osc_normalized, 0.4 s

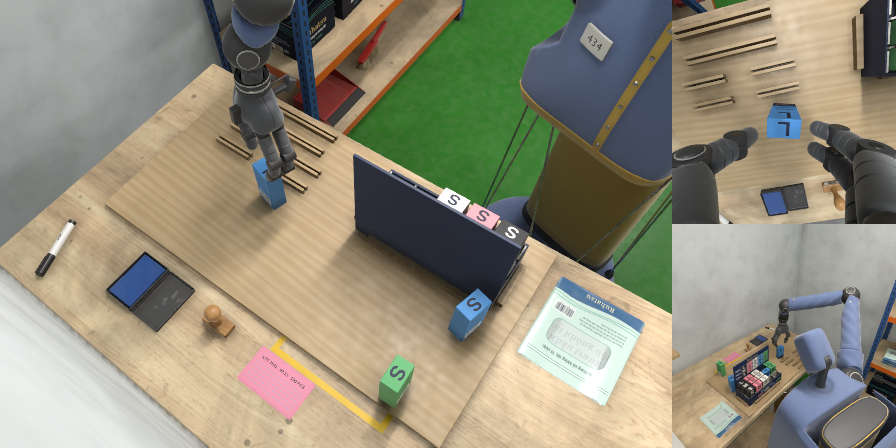R 757 -313 1062, 7 0 -100, -1 100 0, 66, tips 0 -45 176, 15 43 178, -15 43 178. Base. Camera 1016 328 1916, -28 -43 -86, -80 60 -5

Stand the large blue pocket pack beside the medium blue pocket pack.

[0.001, -0.003, -0.201, -0.012, -0.002, 0.014, 0.28, 0.000, 0.044, -0.003, 0.000, -0.040, 0.000, 0.000, -0.039, 0.000, 0.000, 0.000, 0.000]
